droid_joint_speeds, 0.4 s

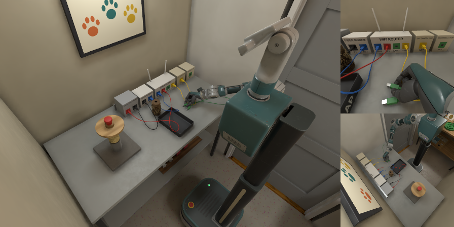R joints 17 60 -50 104 21 -28 92, 519 -198 15, 20 56 -81, 94 -34 0, 1, tips 15 34 124, 16 56 125, 6 44 69, -10 40 61, -21 40 55. Torso joints 767. Base. Camera -91 598 961, 48 -50 -73, -70 -71 2

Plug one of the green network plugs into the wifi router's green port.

[0.01, 0.03, 0.02, 0.05, 0.03, -0.03, 0.01, 1.00, 0.002, 0.013, -0.005, 0.002, -0.012, -0.004, 0.000, 0.001, -0.010, 0.000, 0.002, -0.007, -0.001, 0.003, -0.005, 0.000, 0.000, 0.000, 0.000]
